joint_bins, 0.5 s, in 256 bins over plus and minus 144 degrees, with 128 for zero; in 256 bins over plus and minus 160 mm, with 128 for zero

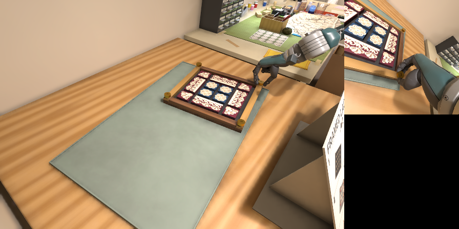R joints 67 71 -89 129 30 -70 83, 467 -226 48, 5 -1 -100, 98 -20 5, 14, tips 11 33 123, 25 60 125, 7 63 125, -10 43 56, -22 42 51. Torso joints 609. Base. Camera 365 607 522, 40 -63 -66, -83 -56 3

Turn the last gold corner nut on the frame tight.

126 120 131 127 128 109 145 1 130 129 128 128 128 128 128 127 128 128 128 128 128 128 128 128 128 128 128
